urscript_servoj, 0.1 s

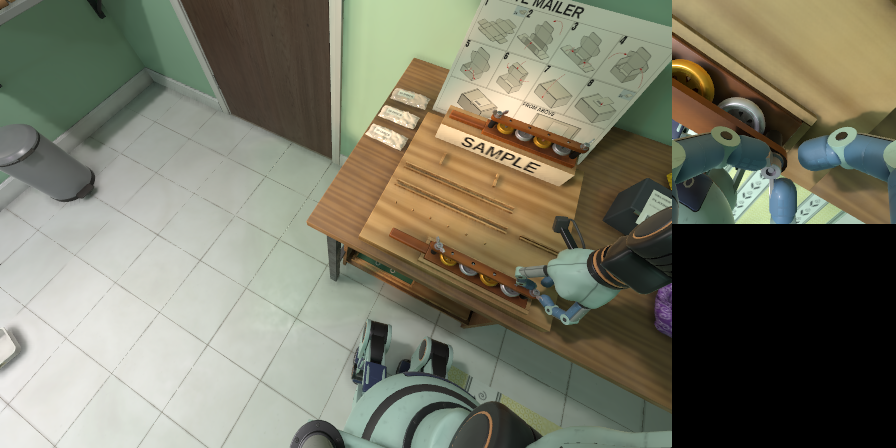R joints 24 -1 139 8 33 65, 249 -119 76, -1 0 -100, -10 -100 0, 21, tips 0 -19 133, 16 9 133, -17 9 132. Torso joints 169. Base. Camera 37 228 615, 39 12 -91, 29 -96 0
servoj([0.4209, -0.0249, 2.4226, 0.1404, 0.5776, 1.1357])
rq_move(217)
set_thumb([0.000, -0.019, 0.133])
set_index([0.016, 0.009, 0.133])
set_middle([-0.017, 0.009, 0.132])
set_torso([0.169])
set_base([0.000, 0.000, 0.0000])

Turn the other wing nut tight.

servoj([0.4133, -0.0258, 2.4231, 0.1360, 0.5766, 0.9515])
rq_move(218)
set_thumb([0.000, -0.012, 0.129])
set_middle([-0.025, 0.001, 0.133])
set_base([0.000, 0.000, 0.0005])
